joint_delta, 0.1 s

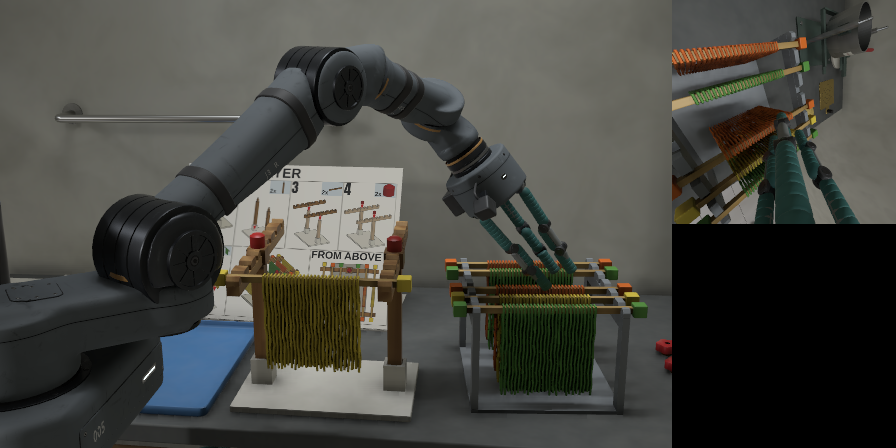R joints -36 -21 53 59 -54 58 -63, 624 511 183, 60 5 -80, 64 56 52, 34. Torso joints 750. Base. Camera 504 -713 581, -16 95 -26, 99 16 -2

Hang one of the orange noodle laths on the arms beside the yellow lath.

R508490513515492475533500 B500500500
